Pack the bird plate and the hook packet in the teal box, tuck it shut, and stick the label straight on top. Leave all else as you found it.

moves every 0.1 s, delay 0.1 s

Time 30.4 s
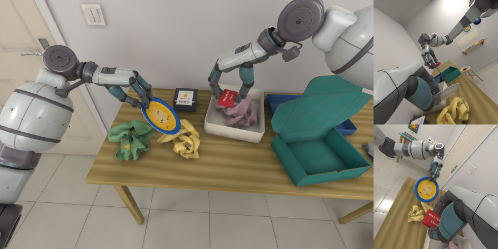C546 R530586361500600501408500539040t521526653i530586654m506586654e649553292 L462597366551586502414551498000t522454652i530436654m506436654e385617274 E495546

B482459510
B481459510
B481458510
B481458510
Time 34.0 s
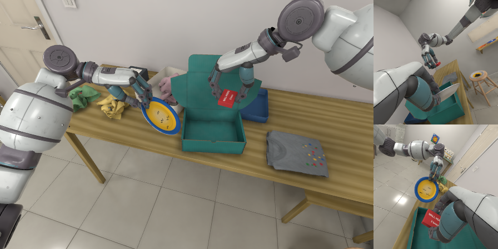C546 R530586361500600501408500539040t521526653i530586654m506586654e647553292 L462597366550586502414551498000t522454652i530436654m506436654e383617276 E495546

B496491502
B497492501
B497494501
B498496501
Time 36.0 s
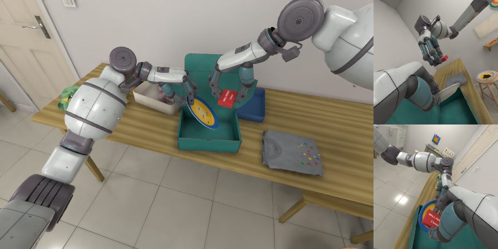C546 R530586361500600501408500539040t521526653i530586654m506586654e647553293 L505605382551586501414551498000t522454652i530436654m506436654e413618294 E495546

L534522511
L520531507
L509540503
L504542501
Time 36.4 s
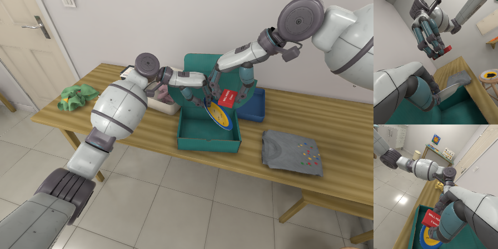C546 R530586361500600501408500539040t521526653i530586654m506586654e647553292 L517615386550586502414550498000t522454652i530436654m506436654e421621295 E495546

L501542500e501511490
L499537500500500501500e500509492
L496529500500500502500e499506494
L494522500500500502500
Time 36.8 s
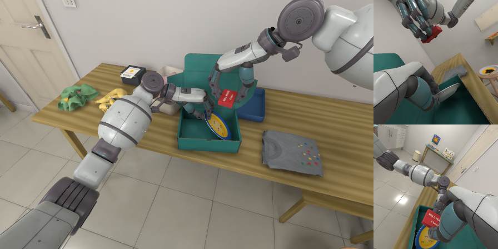C546 R530586361500600501408500539040t521526653i530586654m506586654e647553292 L517632386550587501413550498000t522454652i530436654m506436654e422625291 E495546

L492518501501499502500
L492519500500499503500
L492519499500500503500
L493517500500500503500
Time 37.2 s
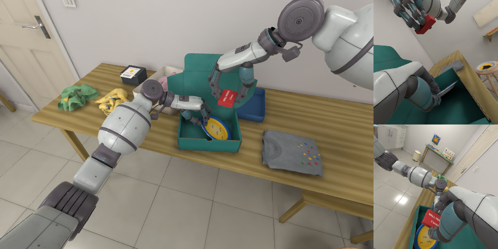C546 R530586361500600501408500539040t521526653i530586654m506586654e647553292 L514640386547588502412547498000t522455652i530436654m506436654e421626289 E495546

L495511500500500502500
hold
hold
Lt501489497i499504499m500502500
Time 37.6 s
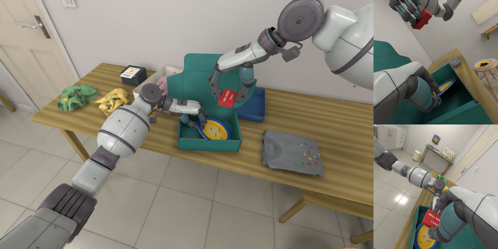C546 R530586361500600501408500539040t521526653i530586654m506586654e647553292 L512644386546589502411546498001t522457653i530436654m506436653e420627288 E495546

L500501500t501492498i499503499m500501500
L500505500500500505500t500497500i500501500
L500509501500500509500t500501500i501500500m500500499
L501509501500500510500
L501510500499500511500t500499499i500499499m500499499
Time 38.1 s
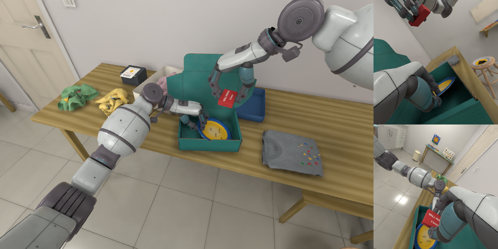C546 R530586361500600501408500539040t521526653i530586654m506586654e647553292 L512646386539592502408539498005t522460654i530434655m506435654e420625290 E495546

L500509499499500511500t500498499m500499500
L498507500500500512500t500499499i500497499m500497500
L497507500500500513500t500502499i500491500m500490501
L497504500500500512500t500504499i500485500m500488500
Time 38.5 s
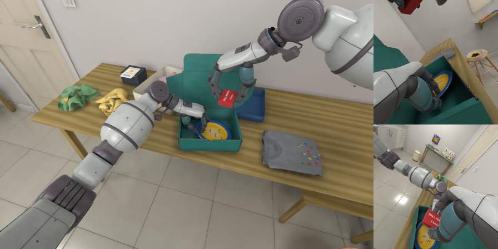C546 R530586361500600501408500539040t521526653i530586654m506586654e647553292 L511650386524597501403524498013t522464654i530431654m506431654e419621294 E495546

L498491500500500510500t500504499i499485500m500485500
L499476500500500507500i499493500m500492500
L500460500t500500501i500500501m500498500
R500502501 L500453499t500498501m500503501
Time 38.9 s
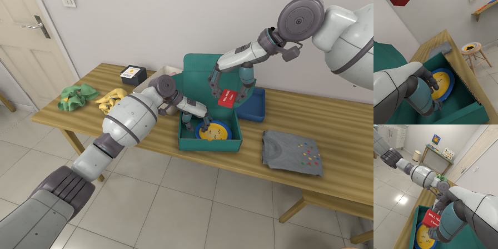C546 R530586361500600501408500539040t521526653i530586654m506586654e647553292 L510644386511599501401511497031t521468653i529417654m506417654e418615298 E495546

R503508506 L496449500500502500500t500497500
R506516513 L489452501500505500500t500497500i500501500
R510528521 L479457503499509500500
R513537529 L471461503499512500500
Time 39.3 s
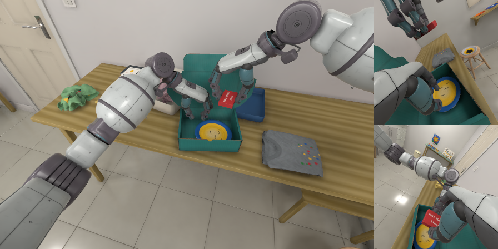C546 R531590365500600501408500539040t521526653i530586654m506586654e647556293 L507624386511599502401511502025t522465653i530419655m506420655e416607304 E495546

R515542533 L466462504499513500500e487471513
R515543533 L463463503499514500500
R515543533e493514505 L462463503500515501500
R514541530e492513506 L465467502499514501500
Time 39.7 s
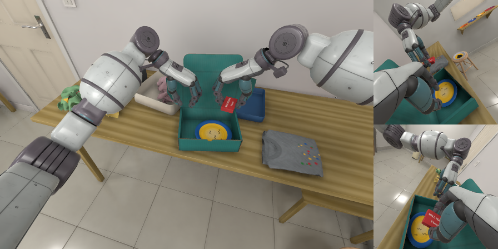C546 R537606377500600500408500539040t521526653i530586654m506586654e645561294 L494610387511599500402511519024t522465654i530419655m506420655e411598307 E495546

R509525520501501500500 L478478502499509500500
R503509507
L499501500
R500498499
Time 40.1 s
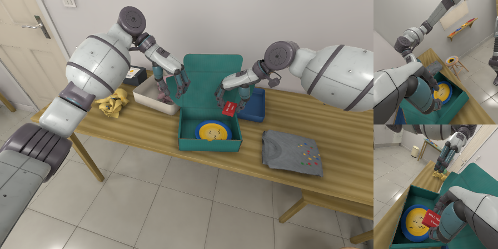C546 R540617386500600500408500539040t521526653i530586654m506586654e642565296 L484601387511599498406511532024t522465654i530419655m506420655e409591310 E495546

hold
hold
hold
R500499500 L500500500
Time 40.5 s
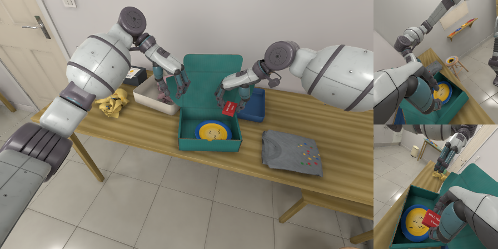C546 R540617386500600501408499540040t521526653i530586654m506586654e642565296 L484600387510599498406511532024t522465654i530419655m506420655e409591311 E495546

hold
R500499500
hold
hold
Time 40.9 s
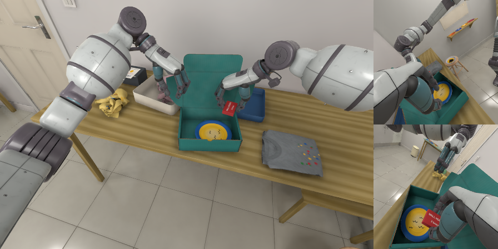C546 R540617386500600501408499540040t521526653i530586654m506586654e642565296 L484600387510599498406511532024t522465654i530419655m506420655e409591311 E495546

R483512500 L502492508505504498500t500503500i500498500m500497500
R468525500 L503484515511508495500t500506500i500494500m500493500
R467536500 L504480519513509494500t500509500i500491500m500490500
R477541501e487516509 L504482520513509494500t500511500i500489500m500489500
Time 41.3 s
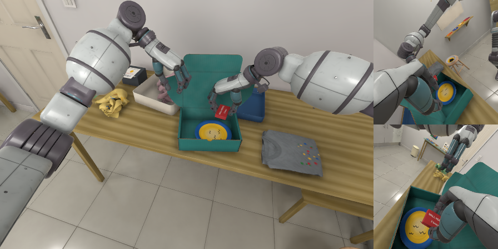C546 R531625386500600501408500539040t521526653i530586654m506586654e637569300 L486595393516598508409511541035t521470654i530414655m506414655e411588313 E495546

R488545500e491517504 L505482519513510494500t500511500i500489500m500489500
R497548499e494519499 L504484519512510494500t500509500i500491500m500491500
R501546499e495519497 L503487520509511496500
R501541500e495516498 L501493521506513497500
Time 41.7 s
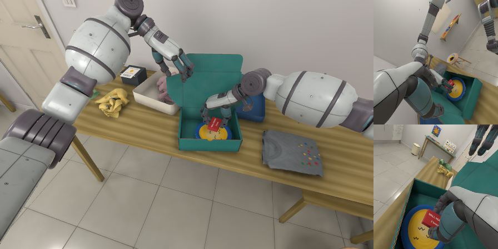C546 R528644386500600500408500540040t521526653i530586654m506586654e634577301 L487588402526594521418510556058t521481654i530403655m506402655e415582317 E495546

R500530500 L500499523504515499500e519468516
R500519501 L498503523502515500500e519461516
R500507501 L498501515501509500500e513472511
R500503499
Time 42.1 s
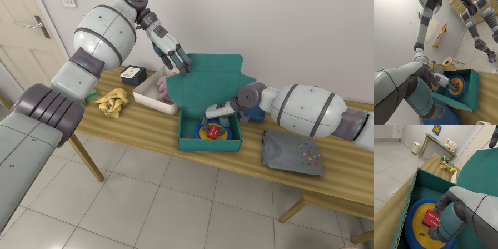C546 R528654386500600501408499540040t521526653i530586654m506586654e632580300 L487588410532593518430510571059t521482654i530402655m506401655e422569322 E495546

L499501499500500501500
L499499499
hold
Rt500507499i499495499m501498500
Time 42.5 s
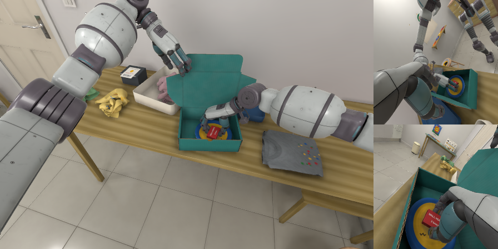C546 R528654386500600501408499540040t521526653i530586654m506586654e633580300 L487588410532593518430510571059t521482654i530402655m506401655e423569323 E495546

Rt500502500i500498500m500499500
Rt500499500i500501500m500501500
hold
Rt500499500i500501500m500501500
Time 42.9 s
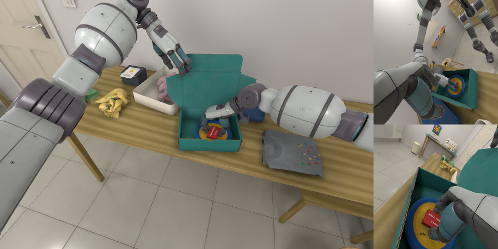C546 R528654386500600501408499540043t521524653i530588655m506588654e633580300 L487588410531593518430509571059t521482654i530402655m506401655e423569323 E495546

Ri500501500m500501500
Rt500497500i500503500m500503500
Rt500493500i500508500m500508500
Ri500509500m500509500
Rt500496500i500507500m500507500
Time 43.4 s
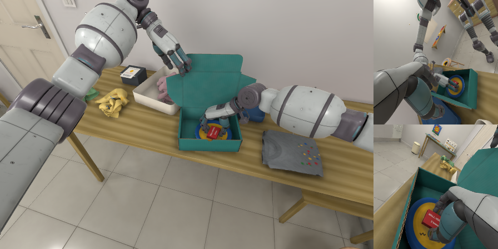C546 R528654386500600501408499540052t521519653i530593655m506593654e633580300 L487588410531593518430509571059t521482654i530402655m506401655e422569322 E495546

hold
hold
R500496500i500501500m500501500
R500477500
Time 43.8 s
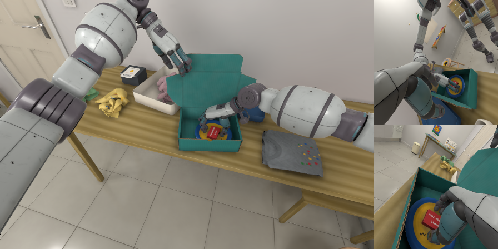C546 R528653386500600501408499540060t521517653i530598655m506598654e633580300 L487588410531593518430509571059t521482654i530402655m506401655e422569322 E495546

R500455500t501501500
R501444500500499500500
R503446500501497500500e507477502
R508452502502494501500e508479500
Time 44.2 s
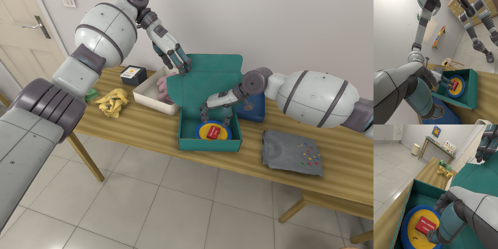C546 R528636386500600502408499539060t521518653i530598655m506598654e635575300 L487588410531593518430509571059t521482654i530402655m506401655e423569323 E495546

R512458504504490501500
R517465505505486502500
R521468507506483502500
R522471507507482502500
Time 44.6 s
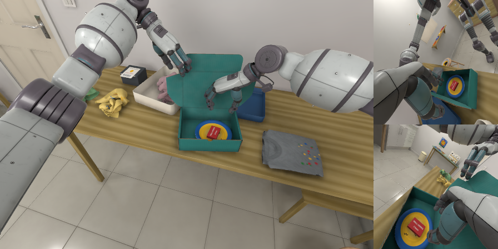C546 R535617388496599510402494519060t522518653i530598655m506598654e639567299 L487588410531593518430509571059t521482654i530402655m506401655e422569322 E495546

R522471507507482502500
R523472507507482502500
R523472508507482502500e502492500
R523472508507482502500e500491502
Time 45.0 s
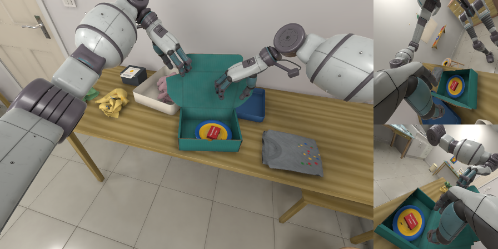C546 R544604391489598519401490492060t522518653i530598655m506598654e641565298 L487588410531593518430509571059t521482654i530402655m506401655e422569323 E495546

R523471508507482502500e499492503
R522472508507482502500
R522473509507482501500
R520477512506482501500
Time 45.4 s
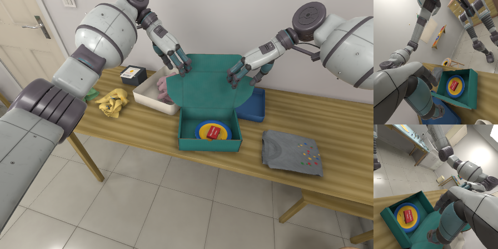C546 R553592395479594526407489465060t522518653i530598655m506598654e640562299 L487588410531593518430509571059t521482654i530402655m506401655e422569323 E495546

R517485516504481501500
R512495521502481500500
R507502524500482499500
R503503517500489498500
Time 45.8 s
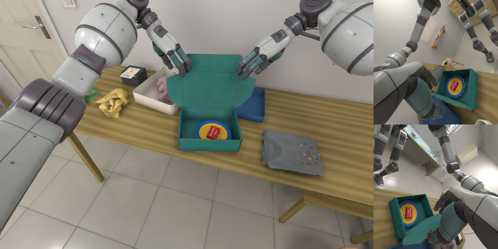C546 R559588403470593523421489440060t522518653i530598655m506598654e630561309 L487588410531593518430509571059t521482654i530402655m506401655e422569323 E495546

R500502507500496498500
hold
hold
hold
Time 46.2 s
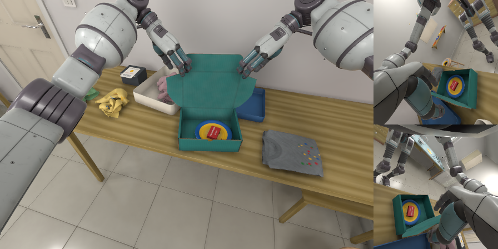C546 R559588405470593522423490437060t522518653i530598655m506598654e627560312 L487588410531593518430509571059t521482654i530402655m506401655e422569323 E495546

hold
R499502501
R500502501
hold
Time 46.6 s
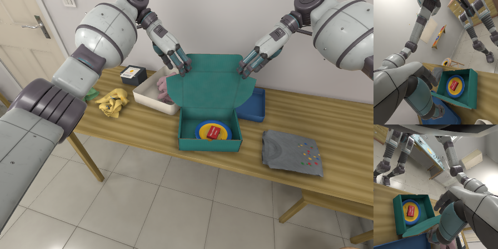C546 R559589405471593522423491437060t522518653i530598655m506598654e627561311 L487588410531593518430510571059t521482654i530402655m506401655e423569322 E495546

R500500500
hold
hold
R499517508500498500500e492502506 L499517503500498500500e492503498
R498533514500496500500e484507511 L498534504500496500500e486506495
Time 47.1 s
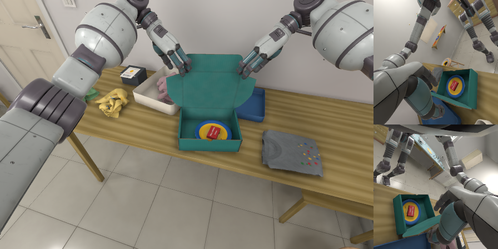C546 R559589405471593522423491437060t522518653i530598655m506598654e626561312 L487588410531593519430509571059t521482654i530402655m506401655e421569322 E495546

R498541512e486513508 L497542504e489512494
R498536506500500500500e495513501 L498536503500498499500e495515495
R500527500500505500500 L502526500500495500500e494518492
R499515498500511500500 L504516498500490500500e488518491
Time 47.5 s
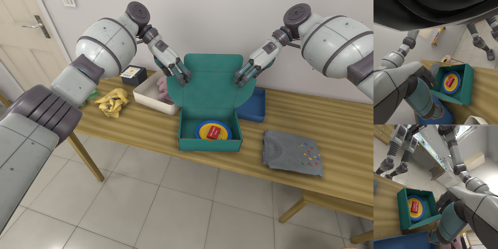C546 R558605409470593521424490435060t522518653i530598655m506598654e623566313 L487604411531593520427510567060t521482654i530402655m506401655e418575319 E495546

R497505497501516500500 L505505497501485500500
R495502496501518500500 L503503496500482500500
R495499496500519500500 L503500495500481499500
R495500494500519501500 L503500494500480499500
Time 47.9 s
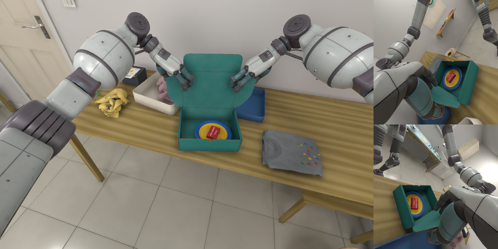C546 R557608409476593527411491454060t522518653i530598655m506598654e631568306 L488607411525593526414509550060t521482654i530402655m506401655e410582315 E495546

R495500493500519501500e523499478 L505500492501481499500
R494500491501519501500t500501500 L506500491501481499500
R492499491501519501500 L507500491500480499500t501499499m499500499
R490499491500520501500 L509500491500480499500
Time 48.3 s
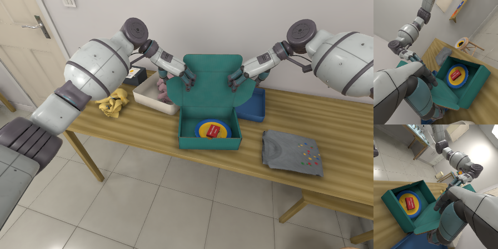C546 R555608406484593533402490481061t521516653i530598655m506598654e640568298 L490607408517593532403510523061t521483654i530402655m507402655e401589308 E495546

R488499492500520500500t500502500 L512500491501481499500e486507489
R484501492501519500500t500503500 L516500491501482500500t501498500m499499501e490505492
R473500491501516500500 L526500490500484500500t501497500
R465501492500512500500 L534502489500487500500
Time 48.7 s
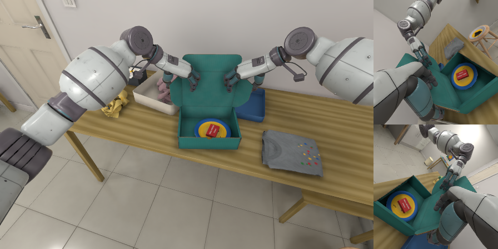C546 R550608402494593536401490509061t521516653i530598655m506598654e644566294 L495607404508593536401510496062t521484653i530402655m506402654e398592305 E495546

R473499496500507500500t501504500 L526500494501493500500
Re498498503 L511500498t501494500
Rt501506500
Rt501506500 Lt501493501
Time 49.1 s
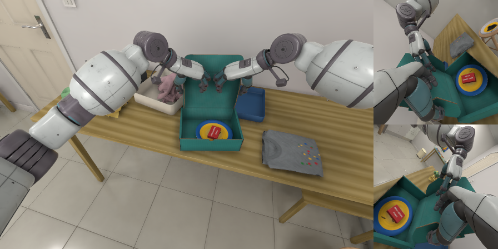C546 R542608400497593536402490518062t521515653i530598655m506598654e643565295 L503607402505593536401510487063t521485653i530402655m505401655e400593306 E495546

Rt501507500
L501500500500500500500t501493500
hold
hold
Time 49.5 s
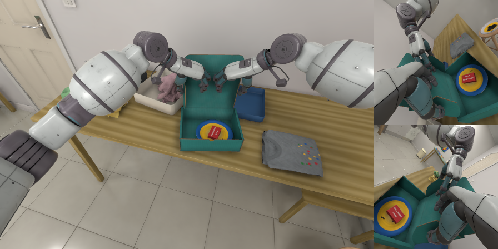C546 R542608400497593536402490517060t521517653i530598655m506598654e643566295 L503607402505593537401510487061t521483654i530402655m505401655e400593306 E495546

R513500500t500503500i500502500m500502500 L487501502t501497500i500498500m501498500
R526500500 L474500502499500500500
R532497500500500501500t500501500 L467497502499500499500t501499500
R530492498499501502500e513493485 L470491500498499498500t501500500
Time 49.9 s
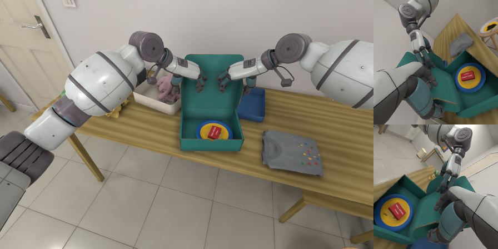C546 R548608400496593536402490517059t521519654i530600655m506600654e646565291 L496607402505593536401510487060t522480653i530400655m506400655e395593303 E495546

R528477494496504505500t500498500e515488483 L471478496496496495500t500502500
R525464490494506508500t500497500e516486482 L475464491494494492500t499504500
R522462490493507511500t500496500e514489483 L477463491492493490500
R521471493492507512500e511493485 L479471495491493489500
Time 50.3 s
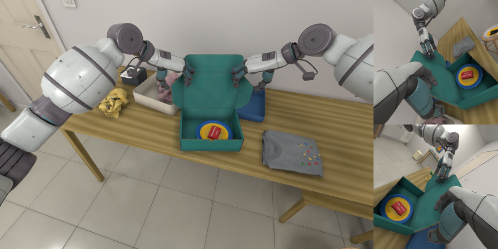C546 R559597397490595531405482524061t521518654i530600655m506600654e653560284 L485596400511594531404518480062t522482653i530400655m506400655e388590300 E495546

R520483501492508512500 L481483503491492488500
R518493507491508513500 L483493508490492488500
R517498508491509514500 L483499510490491488500
R516498508491509514500 L484498509490491487500
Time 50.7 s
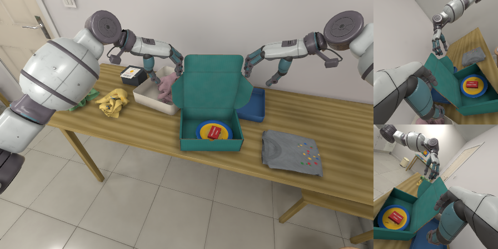C546 R567590398475595521413469538063t521516653i530600655m506600654e655560280 L477589400525595520411531466063t521484653i530400655m506400655e385592297 E495546

R514498507491509513500 L487498508490491487500
R510499507491508513500 L490499508491492487500
R507502509492508513500 L493502509491492488500
R505504510492509513500 L496504510491491488500
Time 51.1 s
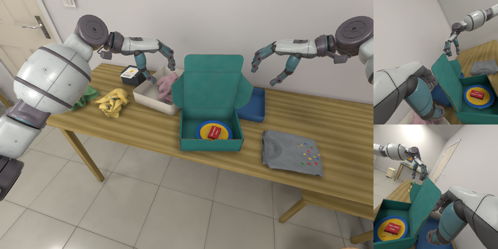C546 R571589401459590513426459553063t521516653i530600655m506600654e655563279 L473588403541590511423541451063t521484653i530400655m506400655e385596295 E495546

R502506510491509513500 L499505511490491488500e502510495
R500506510491509513500e498506500 L501505510490491487500e503510496
R497507510492509513500e498507501 L503507510491491487500
R497507511492509513500e498508500 L504508510491491487500
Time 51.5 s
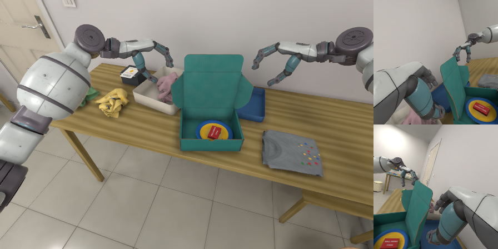C546 R571591404444583507442455567063t521516653i530600655m506600654e654566279 L473590407556583505439545435063t521484653i530400655m506400655e387601293 E495546

R497508510492509513500 L504509510491491487500
R497508510492508513500 L504508510491492488500
R498505506495505508500 L503505506495495493500
R499502502
